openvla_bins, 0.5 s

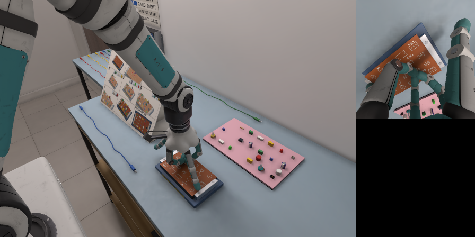R 18 139 742, 9 78 62, 79 -44 43, 0, tips 0 -6 133, 107 -34 135, 6 5 134, -7 6 133, -107 -34 135. Base. Camera 1403, -7 -79 -61

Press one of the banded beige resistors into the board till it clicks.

128 135 133 128 128 128 1 128 128 128 127 128 129 128 128 128 128 128 128 129 128 129 128 128 128
